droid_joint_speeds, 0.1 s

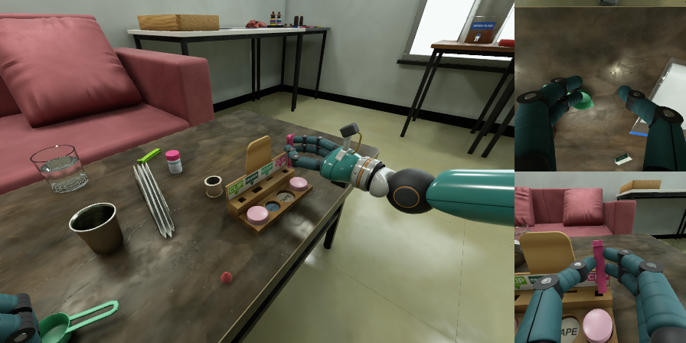R joints 4 41 -4 102 46 21 77, 478 -370 105, 99 16 -4, 16 -99 3, 9, tips 0 -14 145, 12 11 147, -12 12 146. L joints 51 37 -39 130 -139 113 172, 337 122 82, -1 0 -100, -21 98 0, 46, tips 0 32 145, 12 -31 146, -12 -31 146. Torso joints 278. Base. Head -34 34. Camera 158 -50 337, 69 -47 -56, -56 -83 0

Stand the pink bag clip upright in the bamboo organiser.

[0.03, 0.02, -0.10, -0.09, -0.03, 0.19, 0.10, 1.00, 0.000, 0.000, 0.000, 0.000, 0.000, 0.000, 0.000, 0.000, 0.000, 0.00, 0.00, 0.00, 0.00, 0.00, 0.00, 0.00, 0.63, 0.000, 0.000, 0.000, 0.000, 0.000, 0.000, 0.000, 0.000, 0.000, 0.000, 0.000, 0.000, 0.00, 0.00, 0.00]
